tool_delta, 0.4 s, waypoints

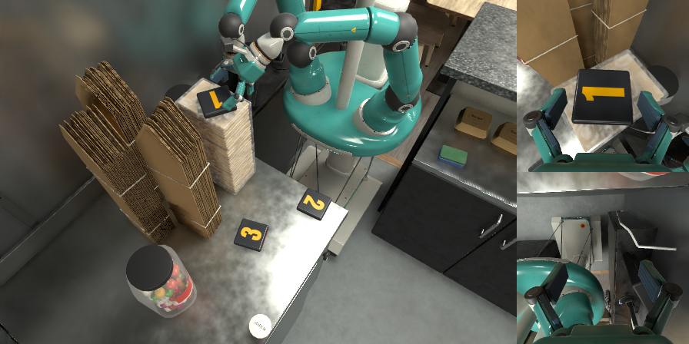R -99 858 904, 0 100 0, -81 0 58, 96. L -126 664 675, -74 62 -27, -34 0 94, 96. Camera 1049, -3 84 54, 100 3 0

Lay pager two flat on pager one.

R500500500500500500500 L450475427515500489500
